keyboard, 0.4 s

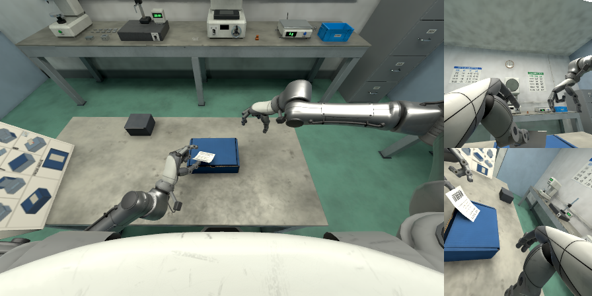R 148 508 459, 0 100 1, -81 0 58, 84, tips 10 1 134, 26 101 135, 7 101 135, -11 43 72. L -102 503 304, 64 41 65, 16 76 -64, 31, tips 13 -17 134, 17 -81 136, 7 -47 80, -11 -43 71. Base. Head 0 56. Camera 677, 0 83 56, 100 0 0

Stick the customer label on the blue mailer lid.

R> x22 thumb 2 12 0 index 0 -13 0 middle 0 -12 0 L> d23 r19 w25 q5 x1
